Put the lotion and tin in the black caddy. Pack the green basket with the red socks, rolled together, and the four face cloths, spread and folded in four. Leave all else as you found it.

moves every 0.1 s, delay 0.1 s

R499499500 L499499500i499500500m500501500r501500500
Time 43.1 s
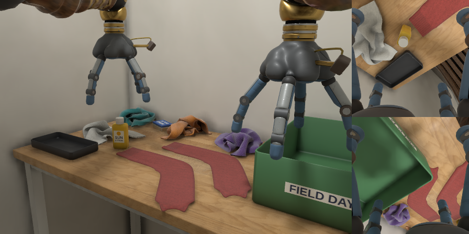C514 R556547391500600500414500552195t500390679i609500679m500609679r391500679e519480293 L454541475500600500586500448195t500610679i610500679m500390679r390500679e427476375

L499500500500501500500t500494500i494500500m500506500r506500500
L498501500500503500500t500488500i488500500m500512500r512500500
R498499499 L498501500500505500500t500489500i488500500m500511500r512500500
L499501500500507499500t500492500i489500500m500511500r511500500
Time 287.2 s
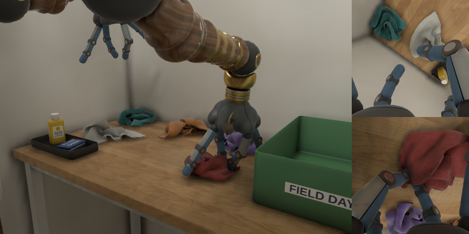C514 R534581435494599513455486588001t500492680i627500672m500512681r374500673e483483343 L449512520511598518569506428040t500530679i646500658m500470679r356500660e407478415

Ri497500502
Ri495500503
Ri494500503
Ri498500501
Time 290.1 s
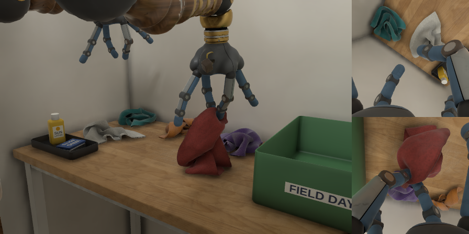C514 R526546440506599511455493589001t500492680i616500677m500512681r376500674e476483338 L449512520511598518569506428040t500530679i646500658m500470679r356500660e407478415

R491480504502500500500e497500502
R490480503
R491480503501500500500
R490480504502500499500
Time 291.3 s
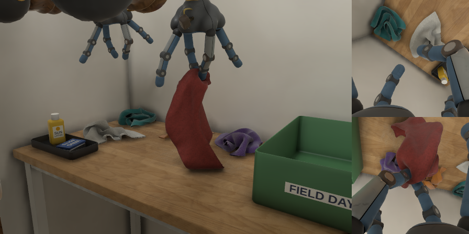C514 R515521446508598519455487588001t500492680i616500677m500512681r376500674e475483339 L449512520511598518569506428040t500530679i646500658m500470679r356500660e407478415

hold
R499499499
hold
hold
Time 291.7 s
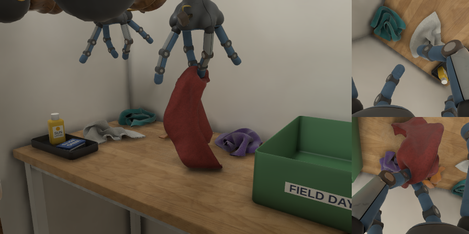C514 R514520446508598519455487588001t500492680i616500677m500512681r376500674e476483339 L449512520511598518569506428040t500530679i646500658m500470679r356500660e407478415

hold
hold
hold
R500498499 L499498499
R500494499e500495501 L499494499e506493500
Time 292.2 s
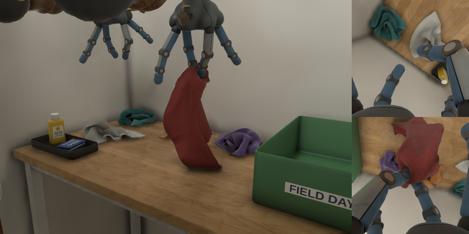C514 R514520446507598519455487588001t500492680i616500677m500512681r376500674e476483339 L449512520511598518569506428040t500530679i646500658m500470679r356500660e407478415

R500488499e499487501 L500488499e506486500
R500482499e500481500 L501481498e504480501
R499477499e502479501 L499476499e503478502
R499472499e504479502 L499472499e505477503
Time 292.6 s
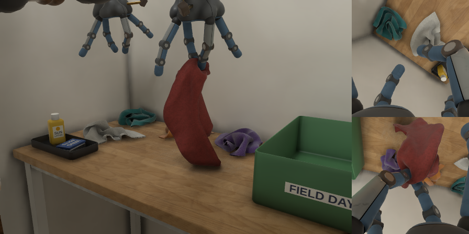C514 R514514446507598519455487588001t500492680i616500677m500512681r376500674e475478339 L449506520511598518569506428040t500530679i646500658m500470679r356500660e408473415

R499475499e503480501 L499475499e504478502
R499478499e502480501 L500478499e504479501
R500479499e502480501 L500479499e503479501
R500479499e502480501 L500479499e502479501
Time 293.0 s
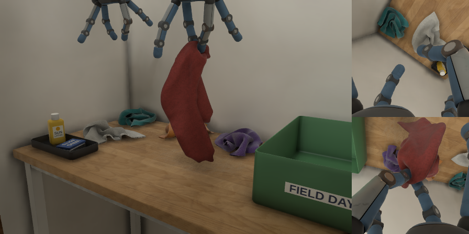C514 R514503446508598519455487588001t500492680i616500677m500512681r376500674e476469340 L449495521511598518569506428040t500530679i646500658m500470679r356500660e409464415

R500480499e501480500 L499481499e502479501
R499480499e501480500 L499480498e502479501
R499479499e502480501 L499479498e502479501
R499479499e502480501 L499479499e502479502
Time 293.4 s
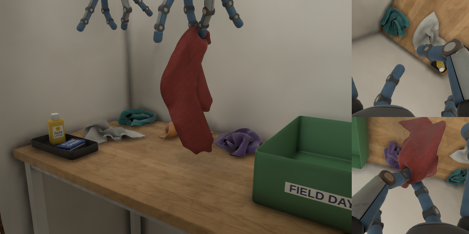C514 R514494446507598519455487588001t500492680i616500677m500512681r376500674e476459340 L449486520511598518569506428040t500530679i646500658m500470679r356500660e409454415

R500479499e502480501 L499479499e503479502
R500482499e501480500 L500482499e502479501
R500488499e500482499 L500488499e500482500
R499495499e500490499 Le500490500
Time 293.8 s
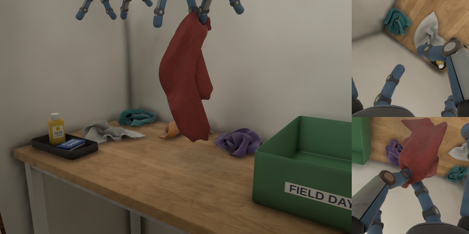C514 R514486446507598519455487588001t500492680i616500677m500512681r376500674e475450339 L449478521511598518569506428040t500530679i646500658m500470679r356500660e409445415

Re501498500 L499498498
hold
R500498499
hold
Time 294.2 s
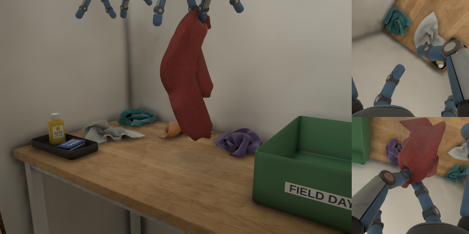C514 R514485446507598519455487588001t500492680i616500677m500512681r376500674e475448339 L449477520511598518569506428040t500530679i646500658m500470679r356500660e408443414

hold
hold
hold
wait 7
R497499502501499499500 L498500496
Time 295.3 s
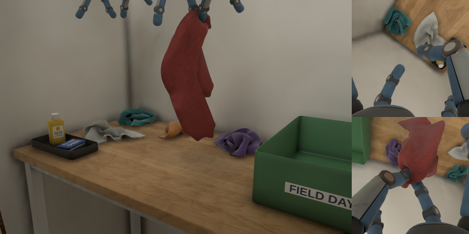C514 R514485446507598519455487588001t500492680i616500677m500512681r376500674e475448339 L449477520511598518569506428040t500530679i646500658m500470679r356500660e408443414

R493500505501498499500 L495501492
R490500508500498500500 L492503488
R487500511500497500500 L490504484
R485501513500496499500 L489505482
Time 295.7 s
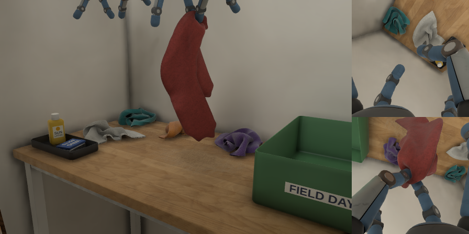C514 R512485448508598519453486587001t500492680i616500677m500512681r376500674e476448340 L448478518511598519570506428040t500530679i646500658m500470679r356500660e403444413

R484502515500496499500 L488505480
R484501516500496499500 L488505480
R483501515500496499500 L488505480499500500500
R483500515500496500500 L488505480
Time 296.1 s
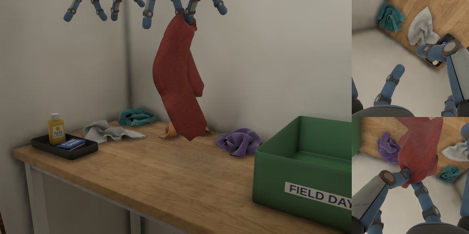C514 R505486456508598519447488584001t500492680i616500677m500512681r376500674e480448344 L442481509511598519569506428040t500530679i646500658m500470679r356500660e388447409

R484501515500496500500 L488506480
R484501515500496500500 L488506480
R484501515500496500500 L488505479
R485500515501496499500 L488505479
